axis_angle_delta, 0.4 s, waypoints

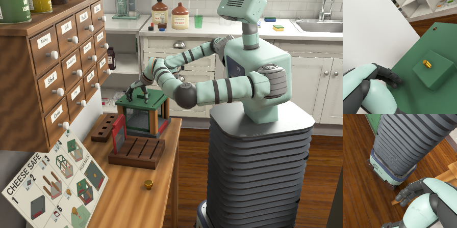R 214 -550 741, -11 -32 -94, -12 94 -31, 43, tips 13 12 105, 18 67 105, 4 67 106. L 510 -171 919, 0 -1 -100, -83 56 0, 62, tips 13 -2 104, 18 -77 106, 3 -77 105. Base. Camera 712 1263 1583, -22 -86 -45, -97 24 0

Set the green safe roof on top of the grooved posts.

right position: 0.2 0.0 -0.1; rotation: -0.71 0.35 -0.61 0.8; gripper: 4.3; thumb: 0.0 -0.1 0.0
left position: 0.0 0.0 -1.6; rotation: 1.00 0.01 0.03 0.3; gripper: 6.2; thumb: 0.0 0.1 0.0; index: 0.0 0.0 0.0; middle: 0.0 0.0 0.1
base: 0.0 -0.1 0.0
